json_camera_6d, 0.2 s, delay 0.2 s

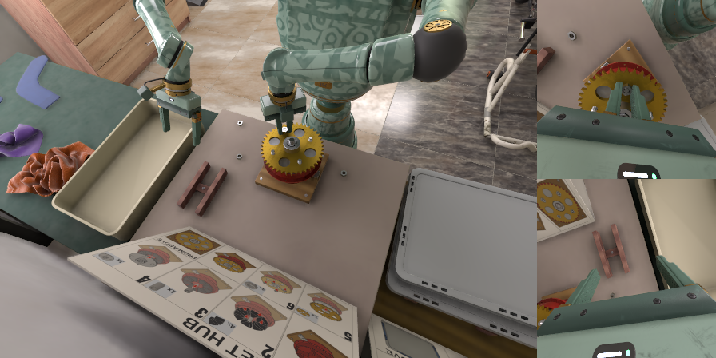R -244 -126 750, -14 78 61, -86 -40 31, 99. L 46 -145 774, 9 49 87, 97 -25 4, 16. Base. Camera 755, -9 -49 -87
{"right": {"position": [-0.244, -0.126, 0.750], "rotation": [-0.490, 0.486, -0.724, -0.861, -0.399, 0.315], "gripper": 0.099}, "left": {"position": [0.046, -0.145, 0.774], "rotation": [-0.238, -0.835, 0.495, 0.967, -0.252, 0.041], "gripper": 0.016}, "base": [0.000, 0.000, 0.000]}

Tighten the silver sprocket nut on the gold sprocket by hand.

{"right": {"position": [-0.244, -0.126, 0.750], "rotation": [-0.490, 0.486, -0.724, -0.861, -0.399, 0.315], "gripper": 0.099}, "left": {"position": [0.048, -0.143, 0.777], "rotation": [0.297, -0.843, 0.448, 0.951, 0.217, -0.221], "gripper": 0.026}, "base": [0.000, 0.000, 0.000]}
